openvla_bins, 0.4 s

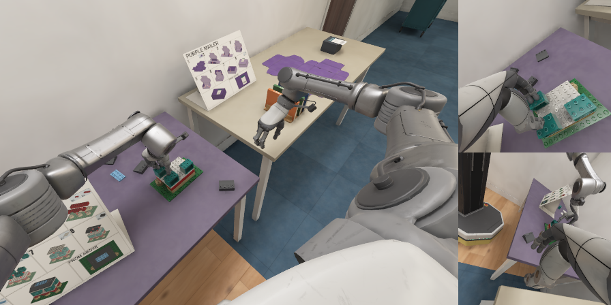R 156 -47 855, 0 66 75, -84 40 -36, 57, tips 13 14 134, 25 87 136, 7 88 135, -11 43 71. L -252 60 836, 10 71 70, 77 38 -50, 39, tips 14 -22 134, 25 -77 135, 7 -78 135, -11 -44 71. Base. Camera 778, 0 -66 -75

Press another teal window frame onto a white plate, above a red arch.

128 128 128 128 128 128 140 128 128 128 128 128 128 128 128 128 128 128 128 128 130 130 128 128 128 106 128 128 128 128 126 128 127 128 128 128 128 128 128 128 128
